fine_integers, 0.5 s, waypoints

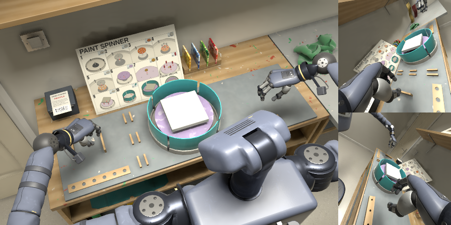R 415 -302 215, 8 23 -97, 31 92 25, 29, tips 15 25 124, 23 69 126, 6 69 125, -10 40 66, -21 39 60. L 458 346 190, 16 -19 -97, -62 74 -25, 10, tips 15 -30 124, 15 -66 126, 6 -44 74, -10 -40 66, -21 -39 60. Base. Camera -208 246 1199, 56 -15 -82, -30 -95 -3
41468,-30167,21508,5068,30381,3785,2928,1524,2466,12425,2346,6888,12554,579,6899,12539,-967,3999,6619,-2139,3923,5967,45777,34615,19048,-10397,28502,-3571,1049,1508,-2961,12421,1526,-6649,12590,628,-4372,7423,-1018,-3998,6633,-2116,-3891,5965,0,0,0

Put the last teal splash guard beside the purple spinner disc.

41344,-30659,21498,5199,30349,3781,2926,1567,2522,12416,2337,6834,12542,511,6844,12456,-967,4000,6625,-2123,3923,5976,45784,34621,19010,-10400,28502,-3565,1102,1498,-2967,12423,1483,-6631,12588,622,-4370,7412,-1036,-4023,6557,-2079,-3883,5975,-1,1,1
